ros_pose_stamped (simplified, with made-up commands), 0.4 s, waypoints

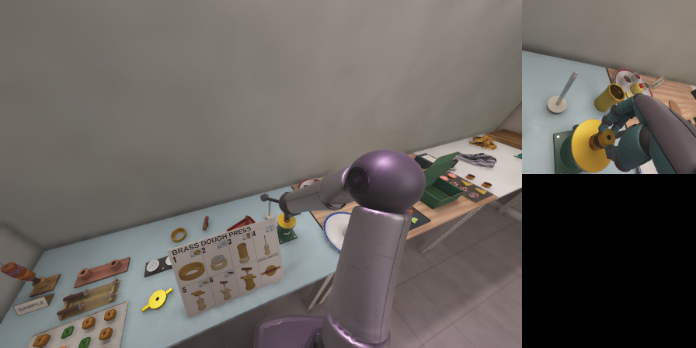R 546 65 162, 1 1 -100, 96 -28 0, 11, tips 2 33 122, 25 56 124, 4 64 125, -10 43 56, -22 42 51. Base. Camera 28 159 825, 77 4 -63, 5 -100 0
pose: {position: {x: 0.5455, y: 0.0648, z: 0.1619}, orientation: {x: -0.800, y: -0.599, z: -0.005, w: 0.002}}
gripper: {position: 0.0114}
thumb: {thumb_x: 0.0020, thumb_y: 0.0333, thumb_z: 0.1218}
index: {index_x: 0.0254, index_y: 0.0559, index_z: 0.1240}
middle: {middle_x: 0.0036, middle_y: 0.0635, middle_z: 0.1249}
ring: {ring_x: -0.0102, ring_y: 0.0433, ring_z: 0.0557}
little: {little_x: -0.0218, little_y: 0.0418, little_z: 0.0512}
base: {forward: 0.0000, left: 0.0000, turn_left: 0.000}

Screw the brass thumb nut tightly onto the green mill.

pose: {position: {x: 0.5455, y: 0.0613, z: 0.1626}, orientation: {x: -0.924, y: -0.383, z: -0.001, w: -0.001}}
gripper: {position: 0.0004}
thumb: {thumb_x: 0.0251, thumb_y: 0.0685, thumb_z: 0.1062}
index: {index_x: 0.0202, index_y: 0.0404, index_z: 0.1177}
middle: {middle_x: 0.0047, middle_y: 0.0416, middle_z: 0.1139}
ring: {ring_x: -0.0105, ring_y: 0.0429, ring_z: 0.0557}
little: {little_x: -0.0214, little_y: 0.0416, little_z: 0.0514}
base: {forward: 0.0005, left: 0.0000, turn_left: -0.002}
